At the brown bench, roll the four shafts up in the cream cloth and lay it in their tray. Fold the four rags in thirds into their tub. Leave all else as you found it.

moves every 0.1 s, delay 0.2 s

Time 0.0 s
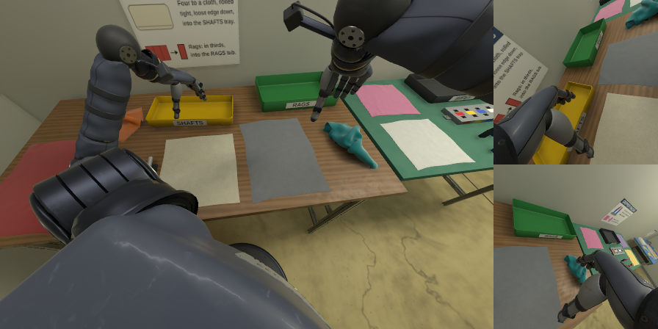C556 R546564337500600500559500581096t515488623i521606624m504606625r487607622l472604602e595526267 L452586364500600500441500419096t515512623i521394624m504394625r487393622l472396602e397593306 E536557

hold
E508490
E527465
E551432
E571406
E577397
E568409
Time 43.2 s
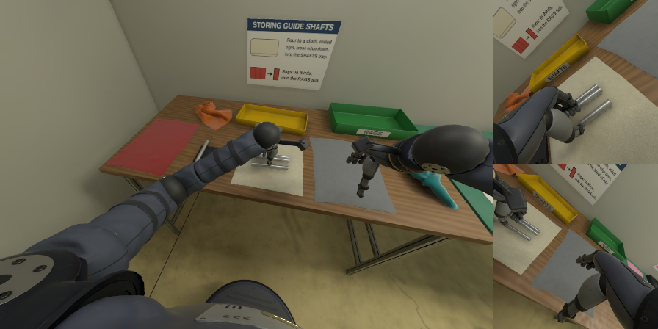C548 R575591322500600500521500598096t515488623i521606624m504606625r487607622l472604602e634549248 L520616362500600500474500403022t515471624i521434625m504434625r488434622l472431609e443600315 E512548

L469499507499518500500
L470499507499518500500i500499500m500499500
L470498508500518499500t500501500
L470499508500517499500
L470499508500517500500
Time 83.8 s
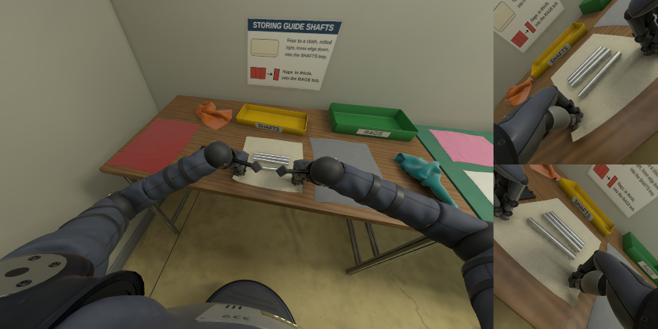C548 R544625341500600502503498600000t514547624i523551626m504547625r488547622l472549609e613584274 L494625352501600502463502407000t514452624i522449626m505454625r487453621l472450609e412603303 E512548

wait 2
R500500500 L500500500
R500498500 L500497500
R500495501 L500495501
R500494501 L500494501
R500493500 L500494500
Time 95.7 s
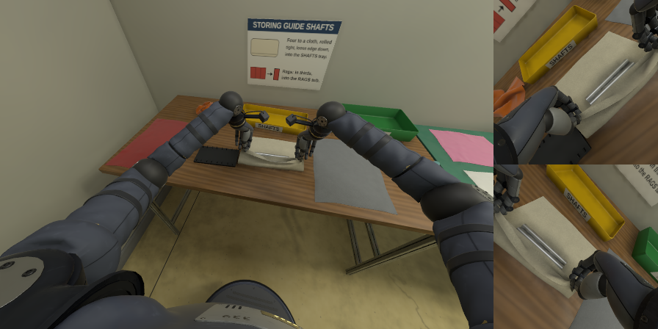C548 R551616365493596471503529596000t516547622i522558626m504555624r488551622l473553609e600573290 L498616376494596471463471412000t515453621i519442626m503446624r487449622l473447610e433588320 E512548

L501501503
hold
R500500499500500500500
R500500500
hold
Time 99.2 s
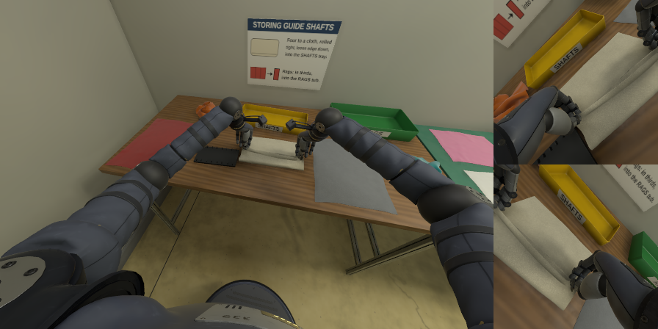C548 R553620371497599485503515599000t516547622i522558626m504554624r488551622l473553609e601575288 L498620383497599485463485408000t515453621i519442626m503446624r487449622l473447610e431591318 E512548

R500505500510500498500 L500505500510500498500
R500506500509500498500 L500505500510500498500
R500505500510500498500 L500505500510500498500
R500505500509500498500 L500505500509500498500e490506493
R500504501506500499500t502515493i499485494m500495498r500502500l500502500 L500504502506500499500t502485493i501515495m501504499r500498500l500498500
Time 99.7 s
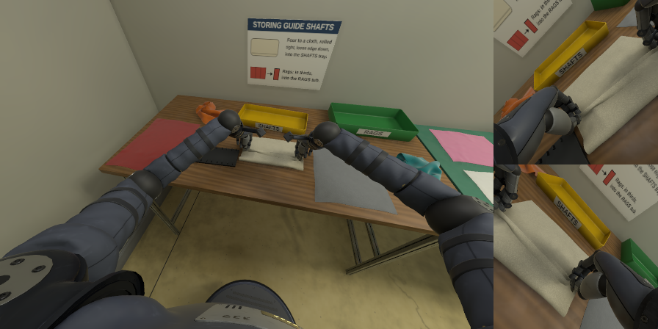C548 R553623372501600503504497600000t516547622i522558626m504555624r488551622l473553609e605579284 L499623384501600504462504407000t515453621i519442626m503446624r487449622l473447610e426597314 E512548

R500502503t500499500i499494498m500501500r500506500l500505500 L501502503t501501500i502505498m501498500r500494500l500495500
R501501504t499487502i499502499m500506500r500507499l500507500 L502501503t499513502i501498499m501494501r500490500l499491500
R501500504t499487503m501505501r500507500 L502500504t499513503i500499500r500493500l500493500
R500499504t499482502i499508500m500509501r500509500l499510500 L501500504t499518502i500492500m500491501r500492500l501494500
R499499503t500490501m500506501l500507500 L501499503t500509501i500494500l500494500
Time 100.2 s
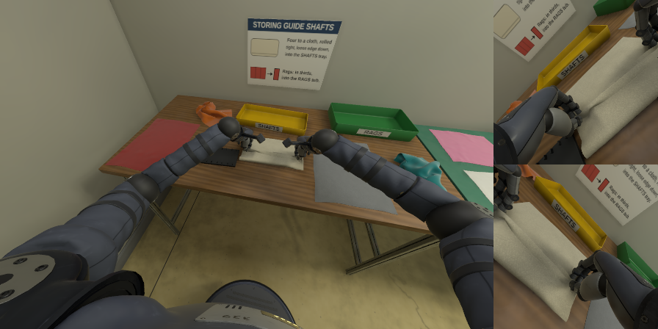C548 R554624373502600509504491600002t515541623i521557625m504558624r488557621l473558609e605580283 L499624386501600509462509408002t516460623i521442625m504442625r487442622l472441610e425597313 E512548

Rt500496500i500504500m500504500l500506500 Lt500504500i500496500m500496500r500496500
hold
R500500500
hold
L500500500
R500500502 L500500502
R501500504 L501500503
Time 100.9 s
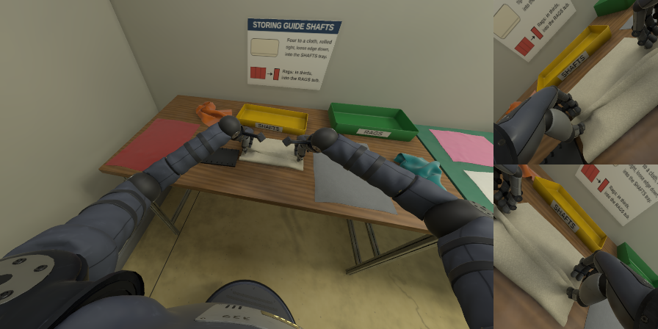C548 R554624374502600509504491600020t515529624i521564625m504565625r488564621l472567609e605580284 L499624387502600509462509408021t515471624i521436626m504435625r487435622l472434610e426597314 E512548

R501500505501500500500 L501500504501500499500
R502500505 L501500504
R502500505501500499500 L500500504
R502500505 L501500505501500500500
R501500506 L501500506
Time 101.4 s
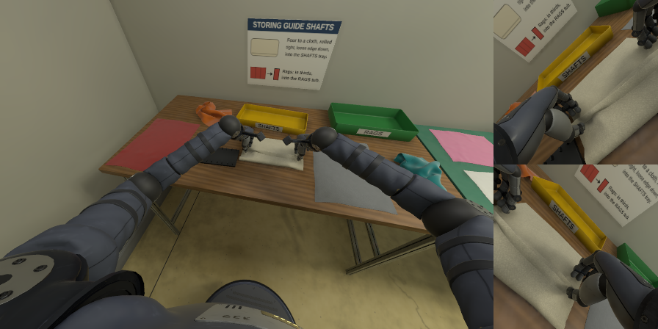C548 R554624377502600510503490599020t515529624i521564625m504565625r488564621l472567609e604580285 L500624389502600510462510408021t515471624i521436626m504435625r487435622l472434610e427597314 E512548

R502500506 L501500506
R502500506 L501500506
R502500507 L501501506
R502500507 L501500507
R502500507 L501500507
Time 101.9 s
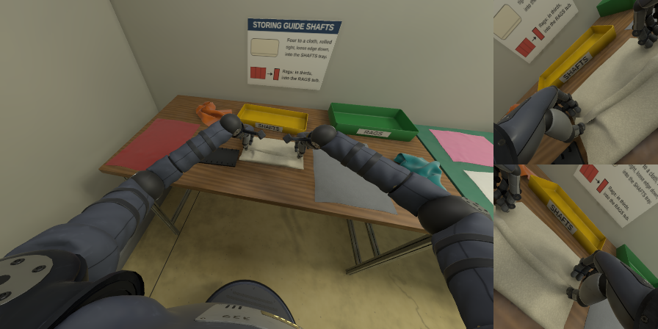C548 R555624380502599510503490599020t515529624i521564625m504565625r488564621l472567609e602580286 L500624392502599510462510408021t515471624i521436626m504435625r487435622l472434610e429596315 E512548

R502501507 L501500507
R502501507 L501500507
R502500506 L502500507
R502501506 L502501507
R502501507 L501501506
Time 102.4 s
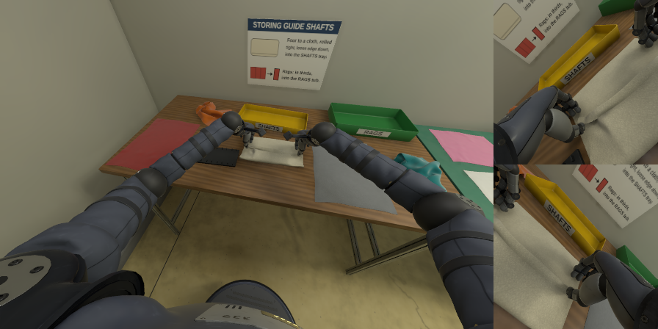C548 R556624384502599510503490599020t515529624i521564625m504565625r488564621l472567609e600580287 L501624396502599510462510408021t515471624i521436626m504435625r487435622l472434610e430595316 E512548

R501501506 L500500506
R501501504 L500500504
hold
hold
hold
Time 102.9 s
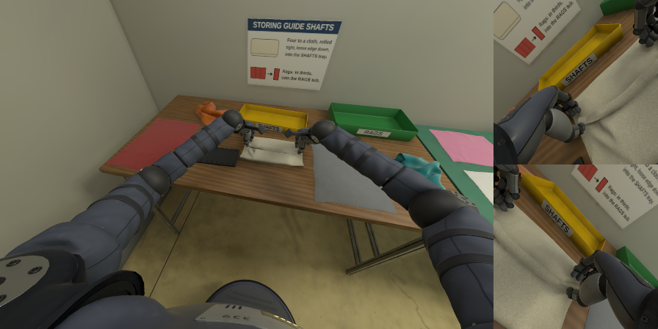C548 R557624386502599510503490599021t515529624i521564625m504565625r488564621l472567609e599579289 L501624398502599510462510408021t515471624i521436626m504435625r487435622l472434610e433594317 E512548

R500497500e502496500 L500497500
R500493499e503494500 L500493499
R500491499 L500490499
R498491498500500501500t500496500i500504500m500504500r500505500l500504500 L501491497t500504500i500496500m500496500r500496500l500495500
R494491494500500503500t500491500i500509500m500509500r500509500l500509500 L504492492498501498500t500508500i500491500m500492500r500491500l500491500
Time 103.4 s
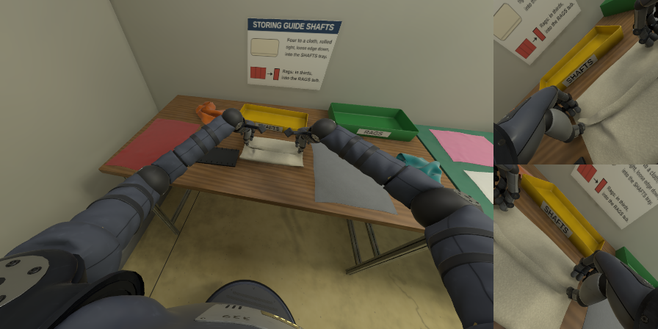C548 R557622386502599510503490599020t515529624i521564625m504565625r488564621l472567609e599578289 L501622398502599510463510408021t515471624i521436626m504435625r487435622l472434610e432593318 E512548

R489492490499499506500t500496500i500504500m500503500r500504500l500504500 L506492487496501495500t500503500i500496500m500497500r500496500l500496500
R487493488498498507500t500491500i500509500m500509500r500509500l500509500 L507492484495501494500t500509500i500491500m500491500r500491500l500491500
R486492488498498507500t500497500i500503500m500503500r500503500l500503500 L507493483496502494500t500503500i500497500m500497500r500497500l500497500
R486492489498498508500t500489500i500511500m500511500r500511500l501508500 L507493483496502494500t500511500i500490500m500489500r500490500l500490499
R486493488498498508500t500497500i500502500m500502500r500502500l500503500 L507493483495502494500t500503500i500498500m500498500r500498500l500497500
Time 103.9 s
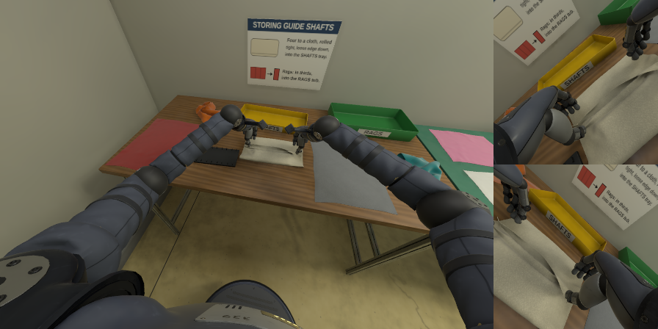C548 R551618381493599508502492600040t515520625i521575625m504575625r487575621l472577610e602578287 L505618391510599504461508408040t515480624i521425626m504426625r487425622l472423610e431594317 E512548

R487493488499498507500t500490500i500509500m500509500r500509500l500509500 L508493483495502494500t500510500i500491500m500491500r500491500l500491500
R487493489499499507500t500485500i500514500m500515500r500515500l500514497 L507493485495502494500t500515500i500485500m500485500r500485500l500487498
R492496493t500480500i500520500m500520500r500519500l500517495 L504495491t500520500i500482500m500480500r500481500l500483495
Rr500514500 Li500486500r500486499
R500500500 L501500499
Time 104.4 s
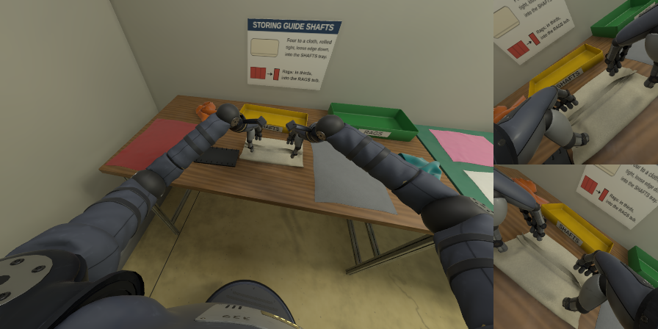C548 R544614376481598506501494600069t515505625i521589626m504589626r487590622l473591608e603579285 L508614384520598497459505409068t515494625i521411626m504411626r487411622l472409608e429596316 E512548

Rl500501500 Lr500497500
hold
Rl500501500
R500500499 L499500499 B501500500
R499500497 L499500497 B503500500
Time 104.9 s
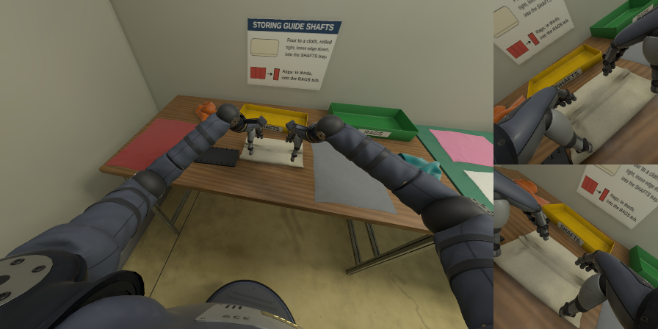C548 R544614375481598505501495600090t515494625i521599625m504599626r487599622l472599605e603579285 L508614383520598496459505409090t515506624i521401626m504401625r487400622l472401605e429596315 E512548

R499500496 L499500496 B504500500
R499500495l500501500 L499501495 B505500500
R499500493 L498501493 B507500500
R498500491 L498500491 B509500500
R497500490 L498500491 B510500500
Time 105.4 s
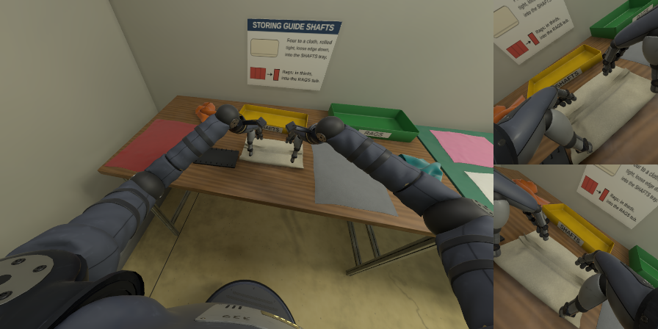C548 R544614373481598506501494600090t515494625i521599625m504599626r487599622l472599605e605580284 L508614381520598496459505409090t515506624i521401626m504401625r487400622l472401605e428597315 E512548

R497500489e506498496 L498500489 B511500500
R498500488 L497500487e491501497 B512500499
R498500486 L497500486 B513500499
R497500485 L497500486 B514500500
R497500485 L497500485 B515500500
